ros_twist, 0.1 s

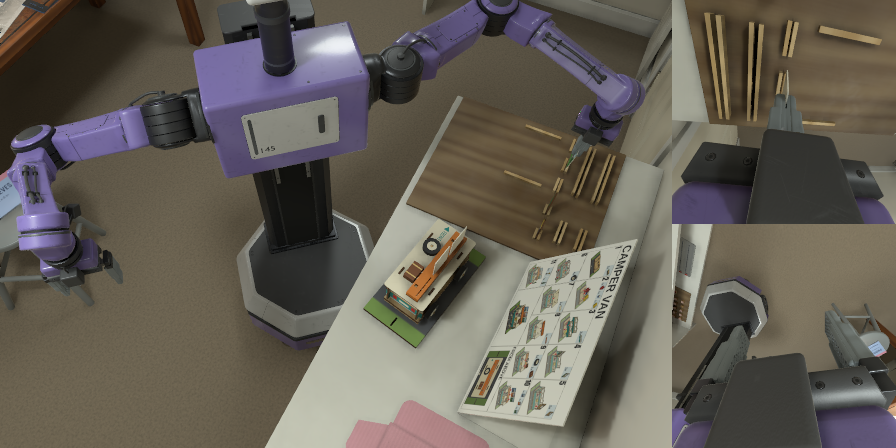R 329 -460 231, 0 0 -100, 0 -100 0, 94. L 198 692 104, -7 -8 -99, -66 -74 11, 0. Base. Camera 918 -74 1298, -48 10 -87, 24 97 -3

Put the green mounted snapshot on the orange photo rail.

right_twist: {linear: {x: 0.000, y: 0.000, z: 0.000}, angular: {x: 0.00, y: 0.00, z: 0.00}}
right_gripper: {position: 0.094}
left_twist: {linear: {x: 0.089, y: -0.182, z: 0.091}, angular: {x: 0.04, y: -0.09, z: -0.07}}
left_gripper: {position: 0.000}
cmd_vel: {linear: {x: 0.000, y: 0.000}, angular: {z: 0.00}}
